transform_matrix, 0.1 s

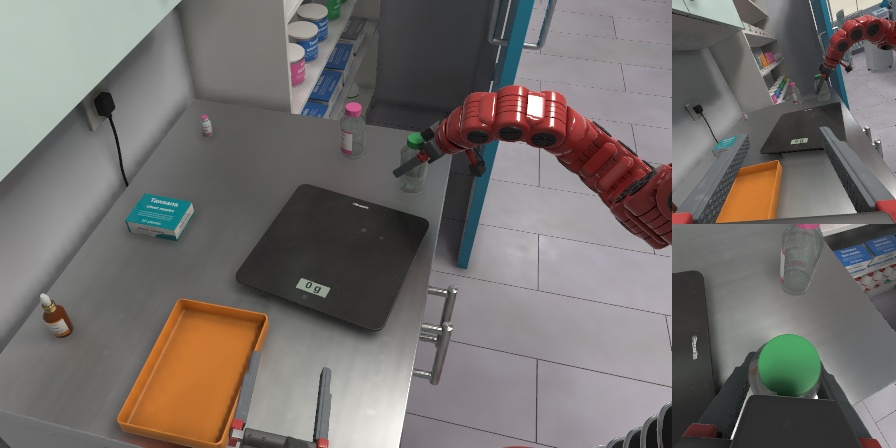R 568 -419 73, 53 -29 -80, -48 -88 0, 58. L 632 195 221, 17 -98 -11, -95 -14 -27, 80. Camera 483 536 863, 17 -67 -72, -97 -25 0
right matrix: 0.699 -0.482 0.528 0.568 -0.387 -0.876 -0.288 -0.419 0.602 -0.003 -0.799 0.073; gripper: 0.058
left matrix: -0.245 -0.954 0.173 0.632 -0.154 -0.138 -0.978 0.195 0.957 -0.266 -0.113 0.221; gripper: 0.080

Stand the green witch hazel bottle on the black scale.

right matrix: 0.699 -0.481 0.529 0.568 -0.386 -0.877 -0.287 -0.419 0.602 -0.003 -0.798 0.096; gripper: 0.044
left matrix: -0.245 -0.954 0.173 0.631 -0.155 -0.138 -0.978 0.195 0.957 -0.266 -0.114 0.221
